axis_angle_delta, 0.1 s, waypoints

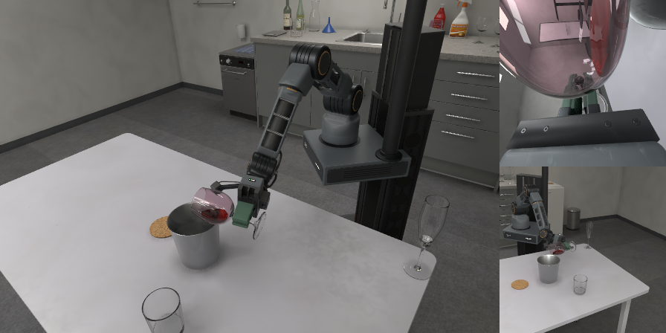R 487 522 931, 39 90 -18, 7 -22 -97, 7. Camera 501 1118 1433, -6 -85 -52, -99 11 -6

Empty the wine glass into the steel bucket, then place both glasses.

position: 0.3 0.2 0.7; rotation: 0.46 0.86 -0.21 4.8; gripper: 0.0
